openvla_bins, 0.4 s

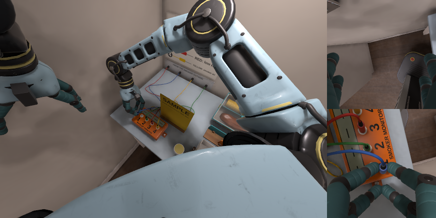R -134 5 536, 12 76 63, -78 47 -42, 7, tips 19 -9 131, 19 14 131, -19 6 130, -19 -6 130. L -273 4 251, -42 53 74, 71 -31 63, 112, tips 19 66 131, 19 -66 131, -19 -66 131, -19 66 131. Base. Head -20 60. Camera 554, 0 -50 -86

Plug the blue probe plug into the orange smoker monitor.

139 127 135 112 172 156 0 128 128 128 128 128 128 128 128 128 128 128 128 128 128 128 128 128 128 255 128 128 128 128 128 128 128 128 128 128 128 128 128 128 128 128 128
